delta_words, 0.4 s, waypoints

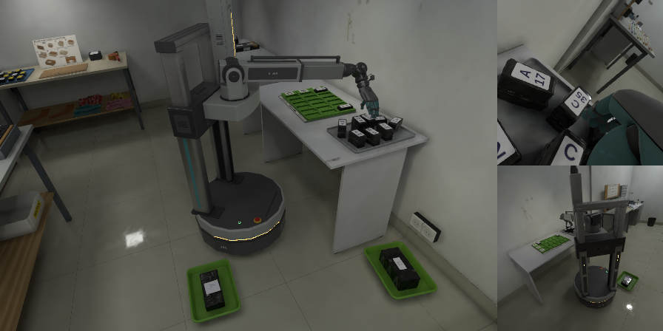R 608 751 1533, 0 100 0, 36 0 -93, 93, tips 15 -11 121, 21 105 118, 4 107 122, -13 107 118, -28 103 98. Base. Camera 1587, -4 57 82, 100 8 0

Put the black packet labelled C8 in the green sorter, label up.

R left 1 down 33 near 1 tipaway 0t500500500i500500499m500500500r500500500l500500500 B500500500
